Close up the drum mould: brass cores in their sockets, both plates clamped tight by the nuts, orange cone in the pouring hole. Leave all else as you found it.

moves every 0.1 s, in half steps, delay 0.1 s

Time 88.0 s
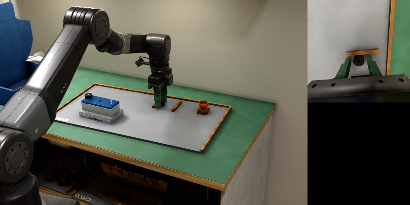C526 R497676601500600500544500590041e448578533

R499498498500500500479
hold
hold
hold
hold
hold
R499498498500500500493
R499498498500500500504
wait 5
R499486498
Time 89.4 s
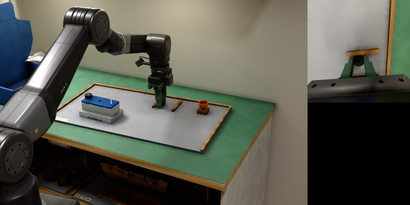C526 R498676601500600500544500590025e448578533

R496470498
R491446494500494500500
R479430489500486500500
R453430475500474500500
R429442463500462500500
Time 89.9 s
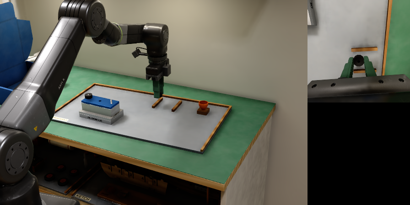C526 R494664599500600500538500592025e446571530

R415454454500456500500
R408462452500456500500
R408466452500456500500
R406466453500456500500
R409468454498456501500
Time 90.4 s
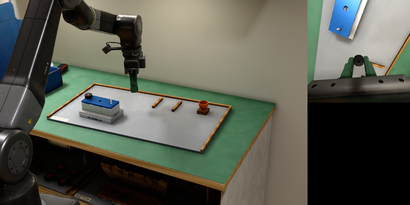C526 R474654589500600501503499600025e432549519

R415474454498460501500
R433498465500472500500
R455520477500482500500
R477530487
R494524495
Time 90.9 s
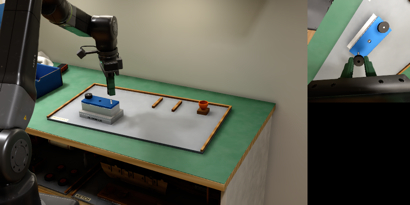C526 R454652579500600500472500596025e422539511

R500512497
hold
hold
R499498498
R499500498
R499502498
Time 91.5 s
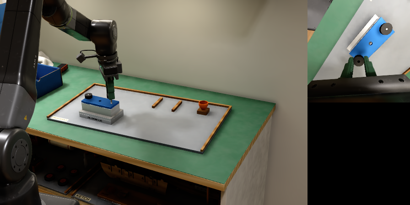C526 R454655579500600500472500596025e422540512

R500506500
R500508500
R500508497
R499508496
R499510498
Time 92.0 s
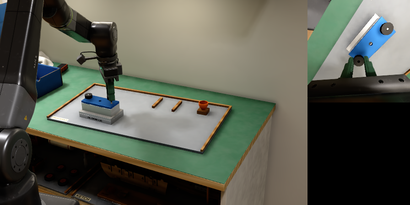C526 R454656579500600500472500596025e422541512

R499508498
R499508498
R499506498
R499504498
R499502498
